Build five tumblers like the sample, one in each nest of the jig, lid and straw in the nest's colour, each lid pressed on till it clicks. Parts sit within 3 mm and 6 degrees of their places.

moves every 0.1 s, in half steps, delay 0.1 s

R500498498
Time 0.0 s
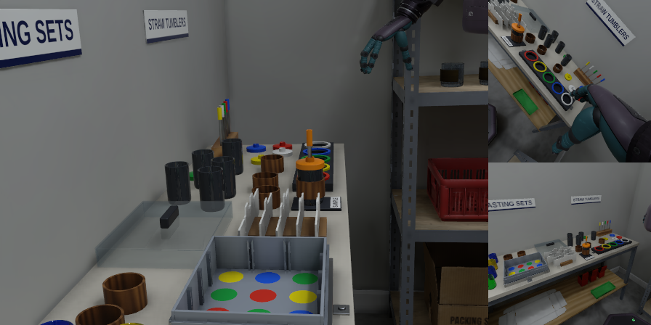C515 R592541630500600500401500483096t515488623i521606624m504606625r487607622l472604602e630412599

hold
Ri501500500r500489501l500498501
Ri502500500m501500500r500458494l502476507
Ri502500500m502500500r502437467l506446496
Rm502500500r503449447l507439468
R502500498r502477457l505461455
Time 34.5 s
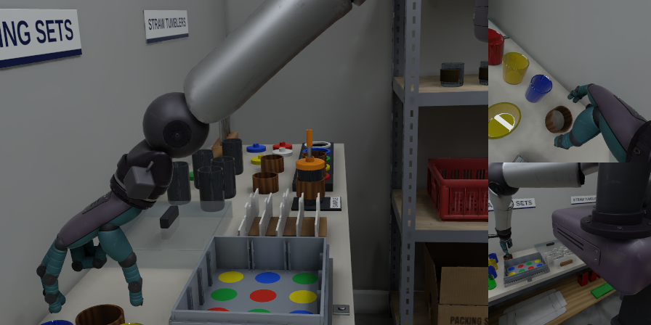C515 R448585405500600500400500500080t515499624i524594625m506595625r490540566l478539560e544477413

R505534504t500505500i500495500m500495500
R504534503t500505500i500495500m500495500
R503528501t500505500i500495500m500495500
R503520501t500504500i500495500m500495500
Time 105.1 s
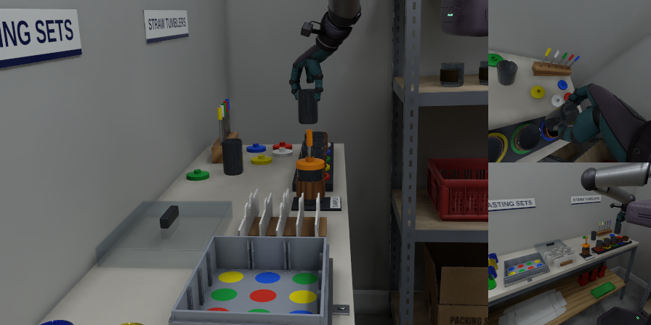C515 R537556615500600500436500577045t515514624i524575625m506574625r490543556l478542551e541475515

R518552513e502556517
R507532505
hold
hold
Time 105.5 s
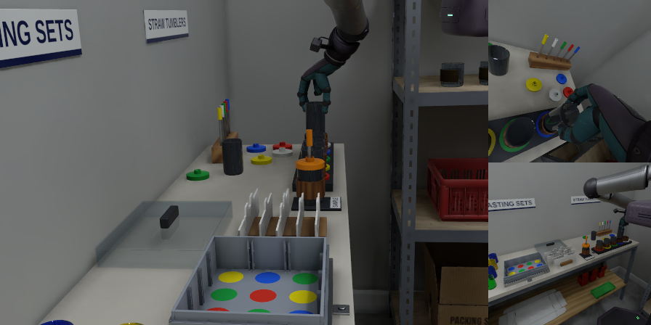C515 R541565619500600500436499577045t515514624i524575625m506574625r490543556l478542551e541485520

hold
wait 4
R504502503
R503508505499500498500
R505514504
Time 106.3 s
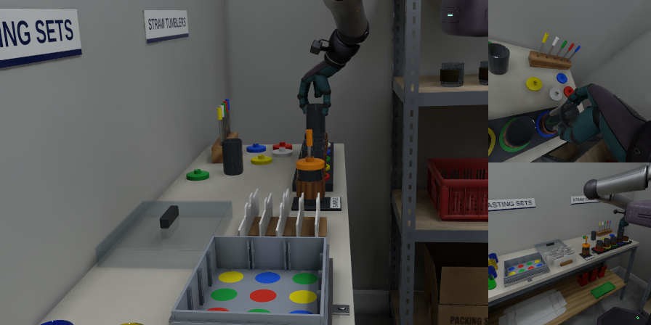C515 R541565619500600500436499577045t515514624i524575625m506574625r490543556l478542551e541486519

R502518504
R503526501
R503534501
R503542501
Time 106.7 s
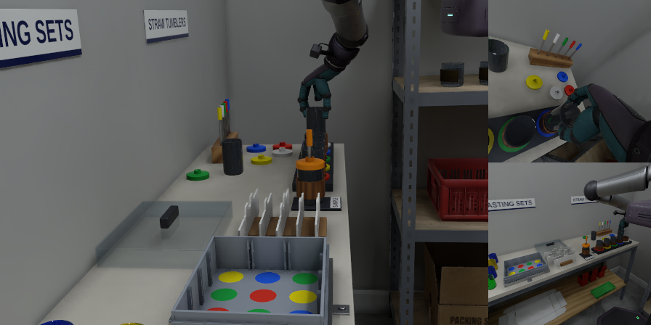C515 R541568619500600500436500577045t515514624i524575625m506574625r490543556l478542551e541487520

R503546501
R503546501
R503542501
R503534501
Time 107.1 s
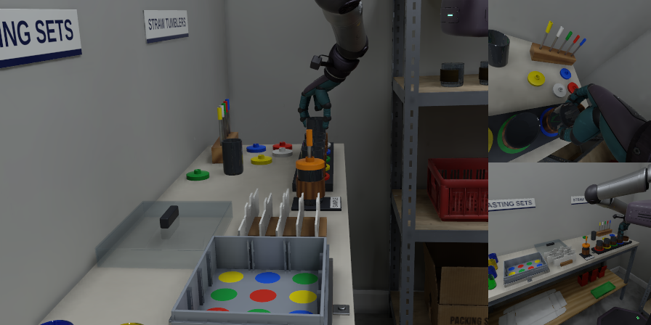C515 R542575619500600500436500577045t515514624i524575625m506574625r490543556l478542551e542492521

R501524502
R503514501
hold
hold
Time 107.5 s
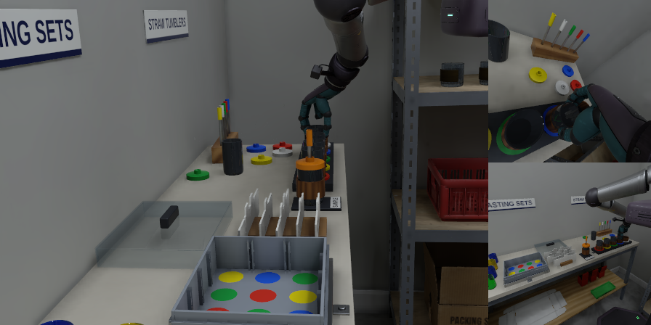C515 R542580619501600500436500577045t515514624i524575625m506574625r490543556l478542551e543496521

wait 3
Rt501514498i499493499m500493498
R502496499t500505500i500498500m500498500
R502494499t500499500i500501500m500501500
R500490500t500497500i500503500m500503500
R501478502t500496500i500505500m500505500
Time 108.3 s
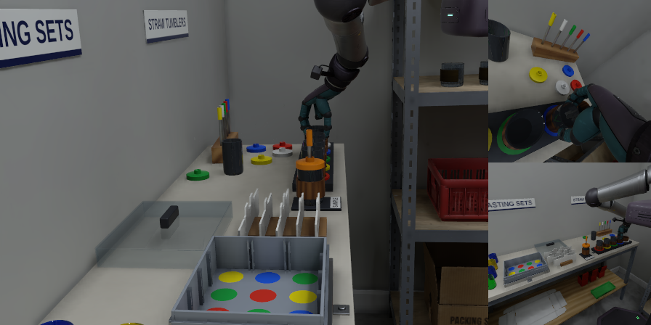C515 R542580619500600500436500577048t515513624i524576625m506575626r490543556l478542551e543496521

R497462499t500485500i500516500m500517500r500498503l500498503
R477444490500496500500t500488500i500514500m500515500r500499503l500499503
R448434478500492500500t500494500r500498507l501498505
R414444466500488500500r500500504l501499502
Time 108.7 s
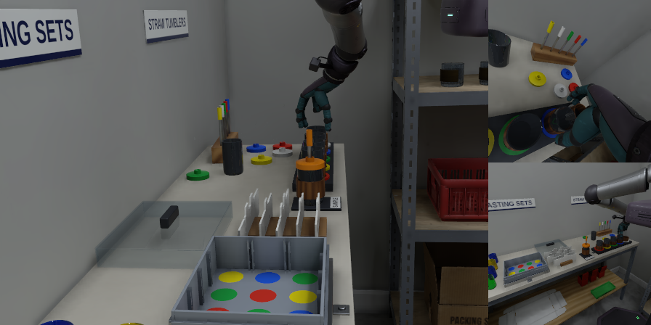C515 R540574618500600500435500576075t514500625i524591626m506591626r490542559l478541553e542492520

R391460455500486500500r500499503l500500502
R379478450500484500500r500500502l501499503
R373486447500482500500
R373490447500482500500r500500502l501499503
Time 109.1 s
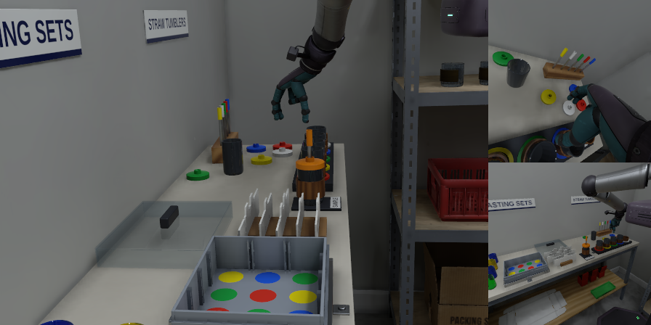C515 R522568611501600500430500571075t514501625i524592625m506592625r490541563l479539557e542482515

R371492448501482502500r500500502e505474484
R371496448499482503500e503480489
R374500448499484503500r500499501
R387510453498486501500
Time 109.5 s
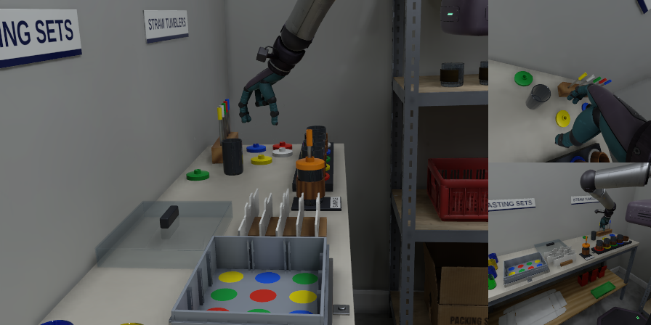C515 R501567603500600500423500563075t514501625i524592625m506592625r490541566l479539559e543476512

R404518460500488500500
R434526473
R463528485501494502500
R486522494
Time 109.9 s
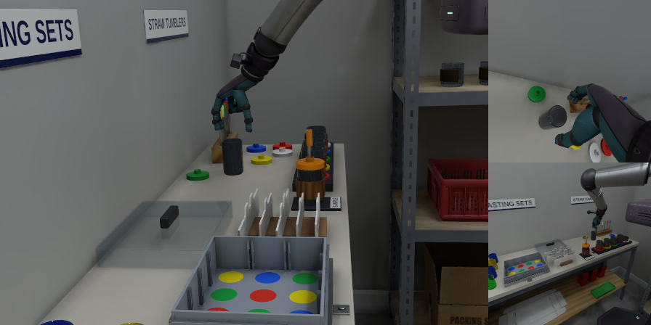C515 R486570597501600500419501559075t514501625i524592625m506592625r490540566l479539559e542475513

hold
hold
hold
hold
hold
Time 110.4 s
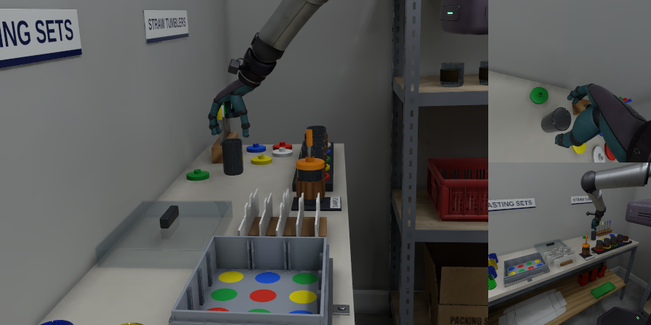C515 R485572596500600500418500558075t514501625i524592625m506592625r490540566l479539559e542477514

hold
R503508501t501503500i500495500m501495500
R504518500
R504530500t500503500i500495500m500495500
R504536500t500504500i500495500m500495500
R504536500i500495500m500495500
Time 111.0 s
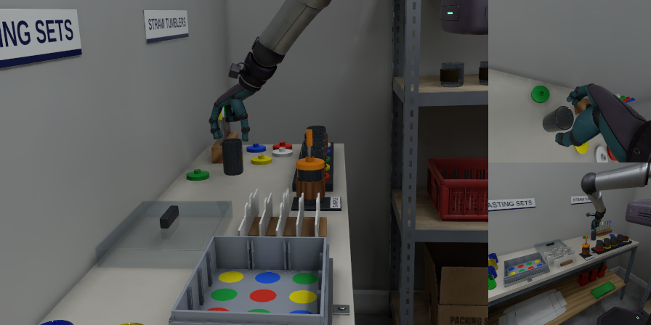C515 R485576596500600500418500558067t515504625i524586625m506587625r490540566l479539559e542479514

R503534501t500504500i500495500m500495500
R503526501t500503500i500495500m500495500
R501516502t500504500i500495500m500495500
R503508501t500504500i500495500m500495500
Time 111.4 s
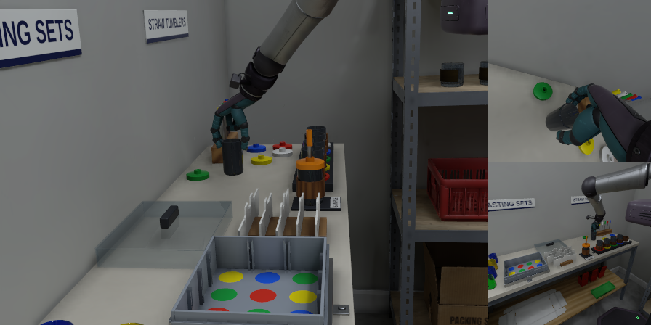C515 R485581596500600500418500558056t515509625i524580625m506580626r490540566l479539559e542483515

Rt500504500i500495500m500495500
Rt500504500i500495500m500495500
Rt500504500i500495500m500495500
Rt500501500i500499500m500499500
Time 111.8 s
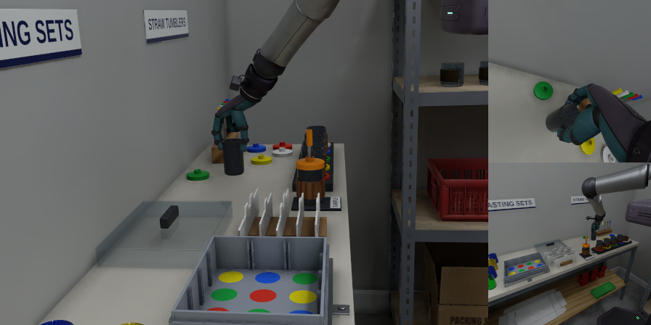C515 R485582596500600500418500558048t515512625i524574626m506575626r490540566l479539559e543484515

Rt500507499i500498499m500497499r500500499
Rt501515498i499495499m500494498r500500497l500500498
Rt501519497i499492498m500492497
Rr500500497l501500497
Rt501519497i499490498m500490497r500500497l501501497
Rr500500497
Rr500500497l500500498
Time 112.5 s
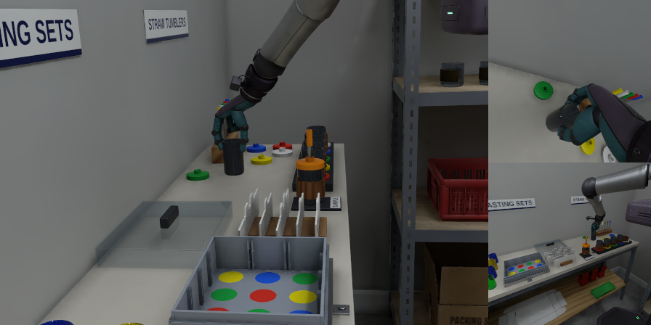C515 R485582595500600500418500558045t515514624i524573625m507574625r490540562l479539556e543484515

R504486503r500500497l500500498
R507464505
R519436515r500501498l500501498
R542414532e499452489
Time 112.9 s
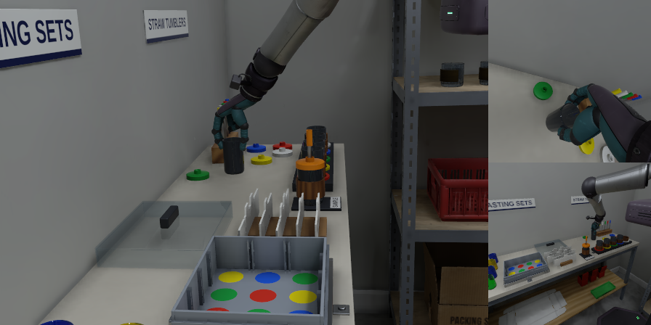C515 R486580596500600500418500558045t515514624i524573625m507574625r491540559l479540553e542483514

R566404549e496454497
R590412564r499501499l500501499e494466510
R604426574
R612440581
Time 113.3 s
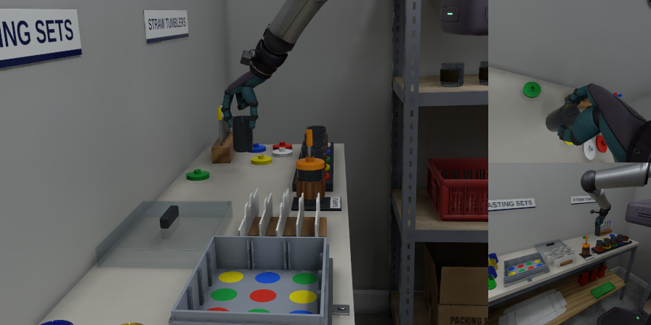C515 R494566602500600500418500558045t515514624i524573625m507574625r490541557l479541552e542476513

R617452586r500501499l500501499
R620460587
R622466587
R623472589e481514584
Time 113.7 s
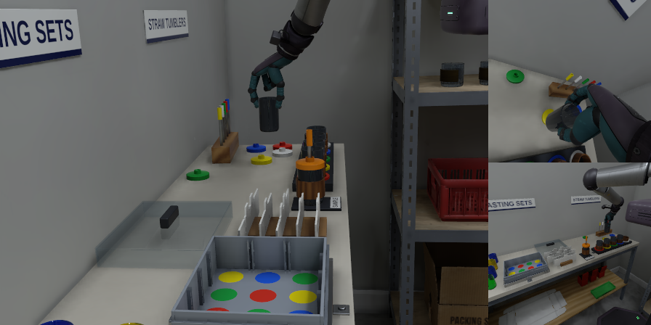C515 R512558615500600500418500558045t515514624i524573625m507574625r490542556l478542551e540474521

R623484589e483524592
R623498589
R611518580
R593540566
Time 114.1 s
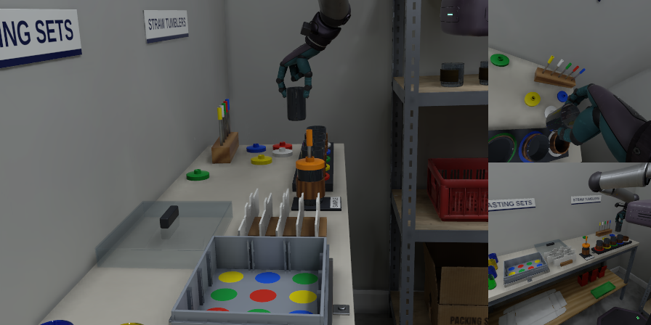C515 R531555629500600500418500558045t515514624i524573625m507574625r490542556l478542551e537477535

R567554546
R541556526
R520542512
R508524503
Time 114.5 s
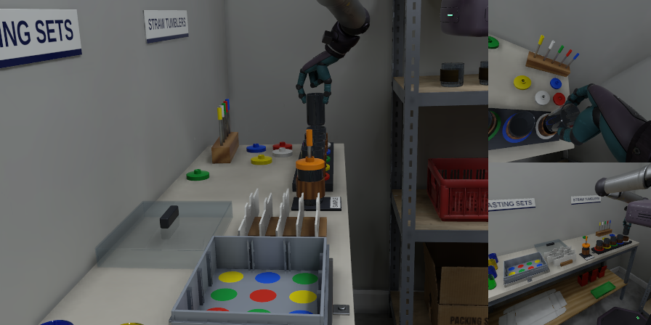C515 R544562638500600500418500558045t515514624i524573625m507574625r490542556l478542551e537483548

hold
hold
hold
hold
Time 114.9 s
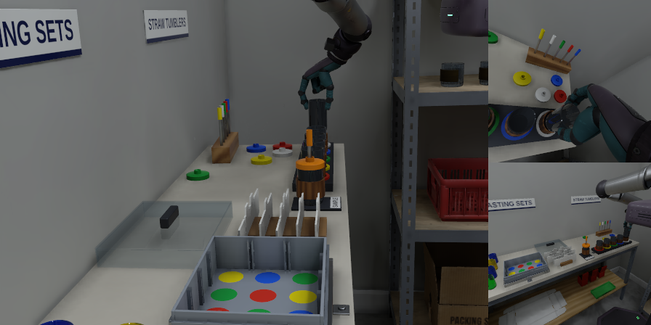C515 R545565639500600500418500558045t515514624i524573625m507574625r490542556l478542551e537485550

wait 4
R500498500
hold
hold
R497504499
R496508500e502512495
R496514500499500498500
R498518501
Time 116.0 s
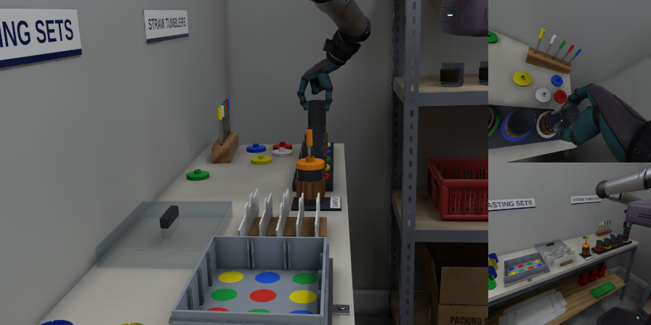C515 R544566639500600500418500558045t515514624i524573625m507574625r490542556l478542551e537486549

R501526502
R503534501
R503542501
R502546499
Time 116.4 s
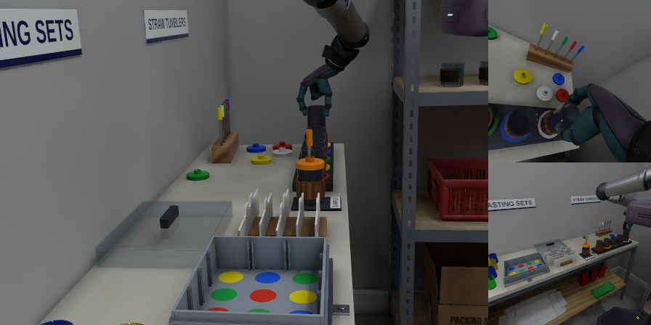C515 R544571639501600500418501558045t515514624i524573625m507574625r490542556l478542551e538488550

R502546499
R502542499
R502534499
R502524499
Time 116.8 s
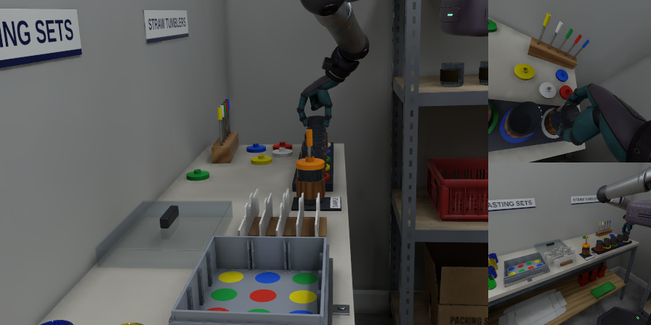C515 R544578639501600499418501558045t515514624i524573625m507574625r490542556l478542551e539492551

R502512499
hold
hold
hold
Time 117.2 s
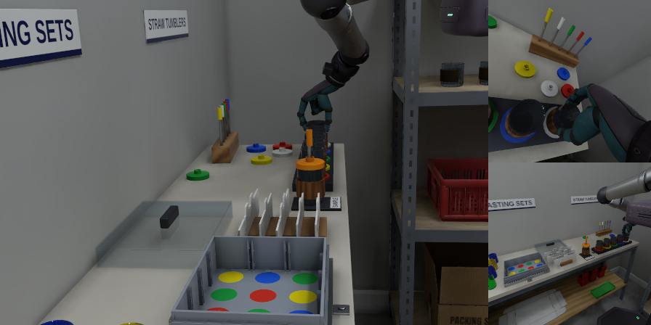C515 R544581639501600500418501558045t515514624i524573625m507574625r490542556l478542551e539494551

hold
Rt500509499i499495499m500495499
R502496499t500501500i500499500m500499500
Rt500498500i500502500m500502500
R503490501t500496500i500505500m500504500
R503476501t500491500i500513500m500513500r500499502l500499501
R496458502501502502500t500486500i500517500m500517500r500497503l501497503e495482491
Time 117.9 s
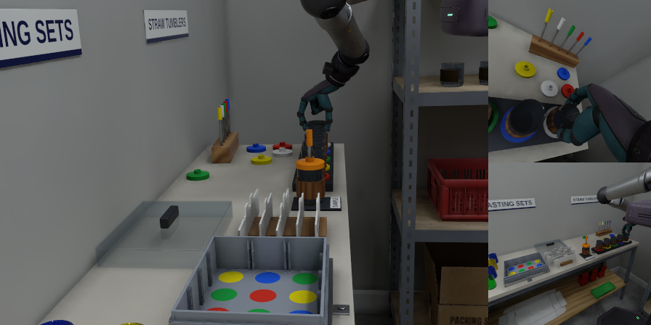C515 R544580639501600500418501558050t515511624i524575625m507576625r490542556l478542551e539494551

R473440509501508502500t500492500m500513500r500499506l500499504
R444434522500514500500l500499503
R410452535500520500500t500501500r500499503l500501504
R386480546500524500500t500501500r500500502l501499504e493460504
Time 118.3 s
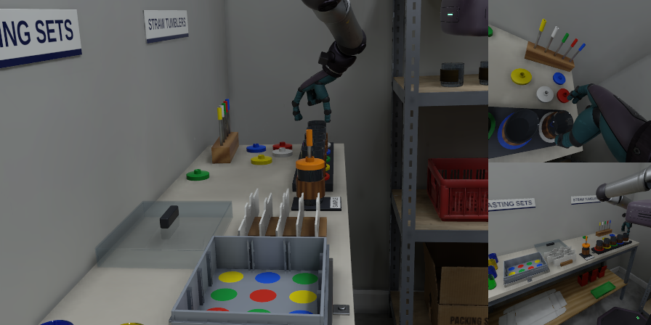C515 R540573640500600500420500560077t515500624i524592625m507592625r490540561l478540555e538489549

R373506550500526500500r500500502l501499504e498480513
R371524551500528500500r500500502
R373540550503528501500r500500502
R381556544503528501500r500500502
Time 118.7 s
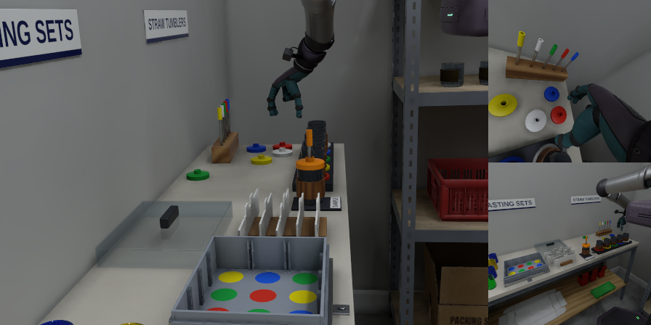C515 R521571648501600499429501571076t515501624i524592625m507593625r490540564l479539559e537483551

R402570537503524501500
R428578526501520502500e515546546
R457572518501514502500
R481558507
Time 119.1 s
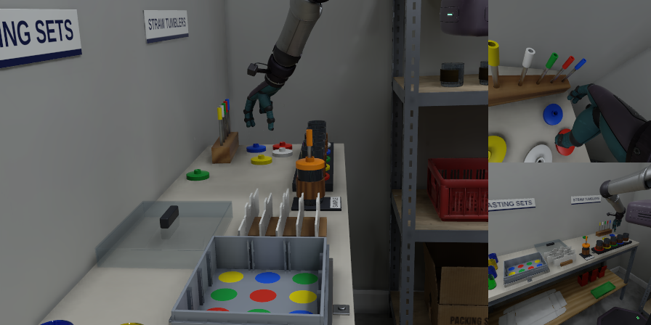C515 R504582654501600499440501580076t515501624i524592625m507593625r490540566l479539559e538486559

R495536503
hold
hold
hold
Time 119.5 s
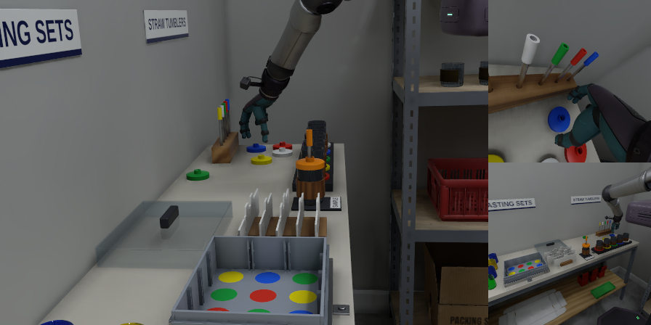C515 R501589655500600499443501582076t515501624i524592625m507593625r490540566l479539559e540492562

hold
hold
R502498499
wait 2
R502506499t500505500i500494500m500495500
R502514499
R504524498t500505500i500494500m500495500
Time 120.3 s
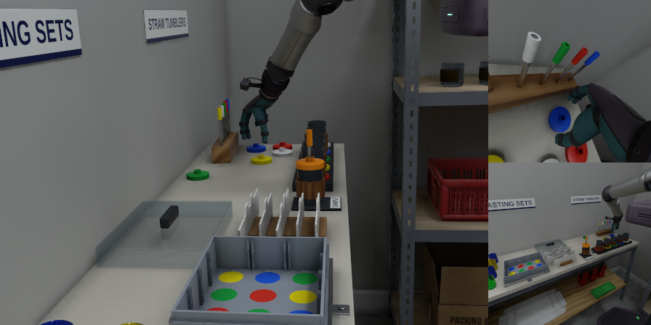C515 R501590655500600500443500582071t515503624i524589625m507590625r490540566l479539559e540492562

R504530498t500505500i500494500m500495500
R504530498501502502500i500494500m500495500
R502526499t500504500i500495500m500495500
R502520499t500504500i500495500m500495500
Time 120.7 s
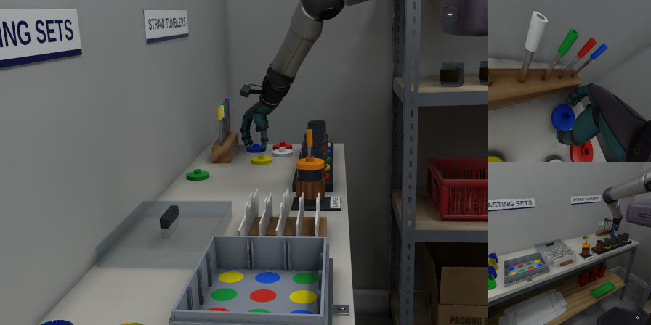C515 R501595655500600500443500582059t515509624i524582625m507584625r490540566l479539559e541494563

R502512499t500504500i500495500m500495500
Rt500499500i500499500m500495500
Rt500499500i500501500m500495500
Rm500495500
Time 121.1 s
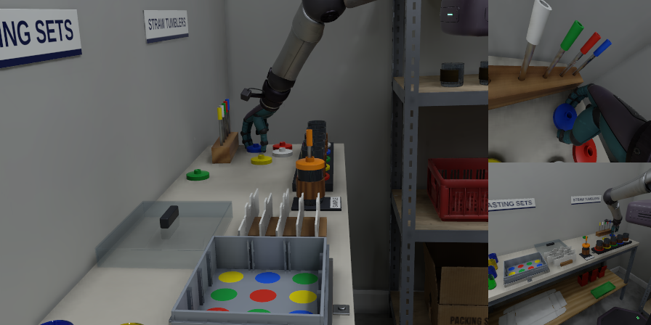C515 R501596655499600500443500582054t515510624i524579625m507579625r490540566l479539559e542496564

Rt500504500i500499500m500499500
Rt501510500i499495500m500497500r500501498l500500499
Rt501516499i499493500m499495499r500500497l500500497
Rt501516498i499493499m499493498r500500497l501500497
Rt501516498i499492499m500492498r500500497
Rr500500497l501501497
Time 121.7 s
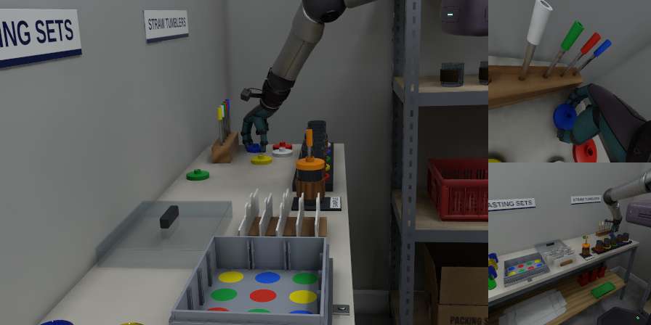C515 R501596655499600500443500582052t515511624i524578625m506578625r490540563l479539557e542496564

Rr500500497
Rr500500497l500500498
Rr500501497l500500498
R504492498
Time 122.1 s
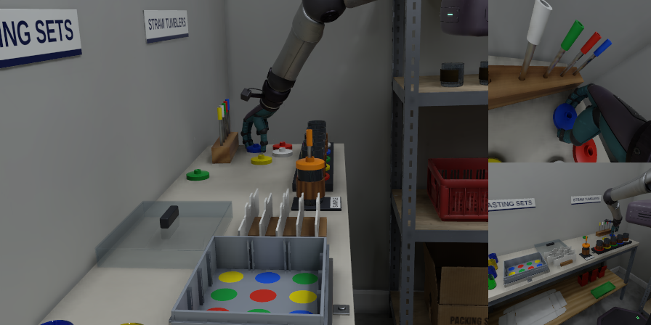C515 R501596655499600500443500582051t515511624i524578625m506578625r490540560l479540554e542496564

R505476497
R516452487t500515498r499501498l500501499
R533428469e478458441
R557418450e477456417
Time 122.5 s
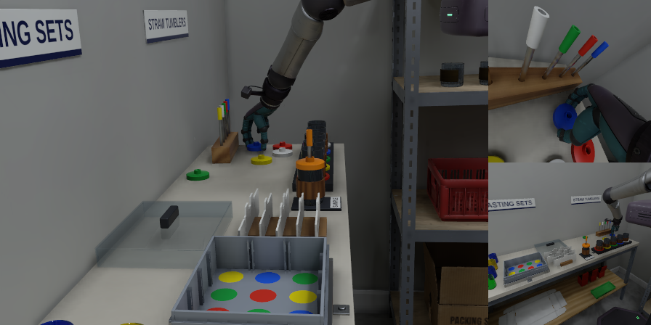C515 R502594655499600500443500582051t515512624i524578625m507578625r490541558l479540552e541494563

R571418434i500492499r500501499l500501499
R581426426
R588434422
R591440419
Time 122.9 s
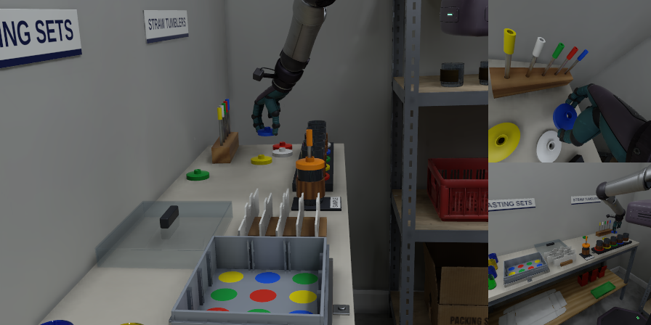C515 R511581646499600500443499582051t514512624i524578625m507578625r490542556l478542551e537487548

R593444418
R593448418
R594452417
R590464422
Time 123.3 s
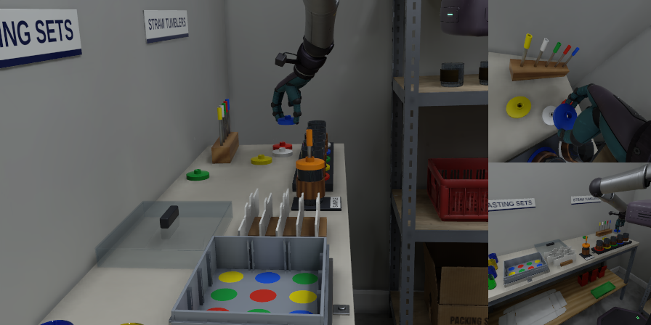C515 R526572633499600500443499582051t514512624i524578625m507578625r490542556l478542551e538483533

R580478429
R563496444
R543512466
R523518484
